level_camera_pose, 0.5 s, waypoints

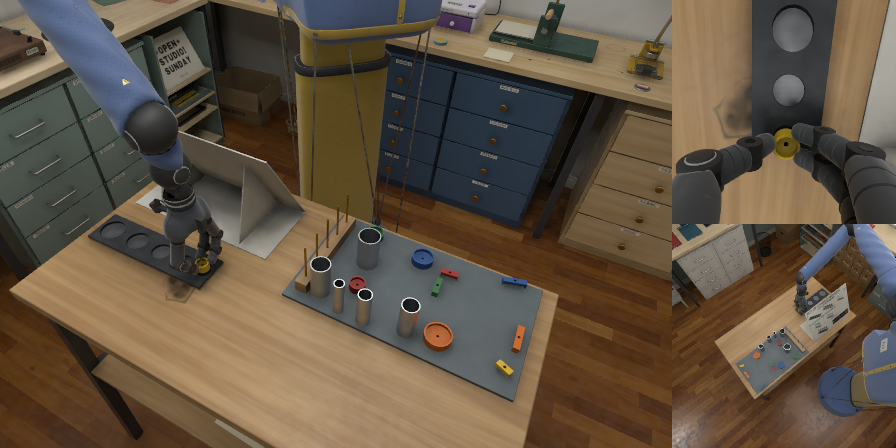R -289 803 702, 3 100 0, 46 -2 89, 18, tips 0 -21 176, 15 17 177, -15 22 178. Base. Camera 853, 2 70 72, 100 -3 0
R428701425503600500546498589018t500500500i500500500m500500500 B500500500

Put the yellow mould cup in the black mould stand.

R428704425503600500545498589002t500516494i500490496m500483493
